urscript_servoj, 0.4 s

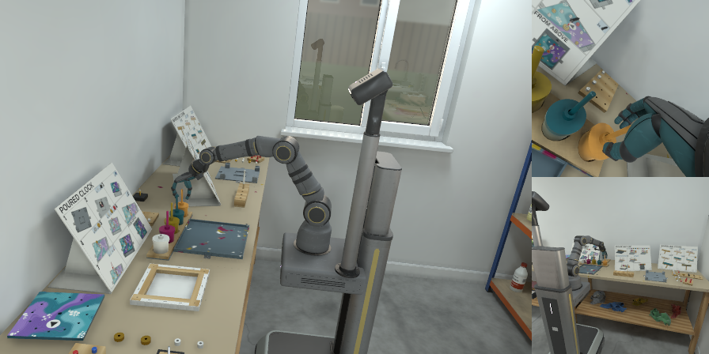R joints 6 26 -6 84 6 33 -6, 608 -90 923, 0 0 -100, 99 -16 0, 33, tips 13 16 104, 18 62 105, 4 62 106. Torso joints 446. Base. Camera 225 1513 1625, 3 -94 -34, -99 -6 9
servoj([0.1112, 0.4610, -0.1058, 1.4670, 0.1125, 0.5699, -0.1018])
rq_move(151)
set_thumb([0.013, 0.016, 0.104])
set_index([0.018, 0.062, 0.105])
set_middle([0.004, 0.062, 0.106])
set_torso([0.446])
set_base([0.000, 0.000, 0.0000])

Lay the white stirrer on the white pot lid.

servoj([0.1012, 0.3491, -0.1364, 1.4314, 0.0806, 0.7162, -0.0587])
rq_move(149)
set_thumb([0.013, 0.017, 0.104])
set_index([0.018, 0.063, 0.105])
set_middle([0.004, 0.062, 0.105])
